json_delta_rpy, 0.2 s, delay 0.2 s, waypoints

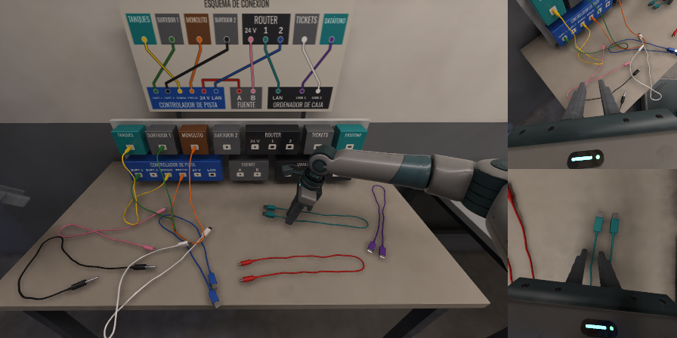R 640 -127 16, 5 25 -97, 98 -22 0, 26. L 500 550 245, 47 -33 -82, -57 -82 0, 30. Base. Head 0 36. Camera 140 1 590, 81 0 -59, 0 -100 0

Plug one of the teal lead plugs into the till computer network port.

{"right": {"position": {"x": 0.0, "y": 21.4, "z": 41.6}, "rotation": {"roll": 5.1, "pitch": -0.9, "yaw": 0.5}, "grip": 0.23}, "left": {"position": {"x": 0.6, "y": -0.7, "z": -0.2}, "rotation": {"roll": 0.0, "pitch": 0.0, "yaw": 0.7}}, "base": {"forward": 0.4, "left": 0.1, "turn_left": -0.1}}
